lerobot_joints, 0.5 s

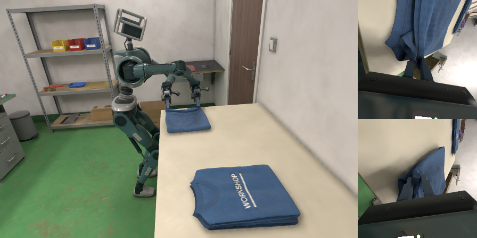R joints 91 -3 -131 68 -93 104 -111, 484 -159 840, 1 -82 -57, 0 -57 82, 23. L joints 56 17 -96 116 -141 36 -74, 264 -167 843, 0 -82 -57, -2 -57 82, 15. Torso joints 369. Base. Camera 310 -1619 1467, 2 90 -44, 100 -4 -6
{"right_j1.pos": 91.0, "right_j2.pos": -3.0, "right_j3.pos": -131.5, "right_j4.pos": 67.9, "right_j5.pos": -92.7, "right_j6.pos": 103.7, "right_j7.pos": -110.9, "right_grip.pos": 21, "left_j1.pos": 56.0, "left_j2.pos": 17.4, "left_j3.pos": -96.1, "left_j4.pos": 115.6, "left_j5.pos": -140.6, "left_j6.pos": 36.2, "left_j7.pos": -73.6, "left_grip.pos": 14, "t1.pos": 368.6, "forward.pos": 0.0, "left.pos": 0.0, "turn_left.pos": 0.0}

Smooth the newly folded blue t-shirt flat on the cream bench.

{"right_j1.pos": 91.7, "right_j2.pos": -3.7, "right_j3.pos": -130.8, "right_j4.pos": 67.8, "right_j5.pos": -92.1, "right_j6.pos": 104.6, "right_j7.pos": -111.2, "right_grip.pos": 32, "left_j1.pos": 56.9, "left_j2.pos": 18.8, "left_j3.pos": -95.7, "left_j4.pos": 117.6, "left_j5.pos": -139.8, "left_j6.pos": 36.8, "left_j7.pos": -73.4, "left_grip.pos": 33, "t1.pos": 368.6, "forward.pos": 0.0, "left.pos": 0.1, "turn_left.pos": 0.0}
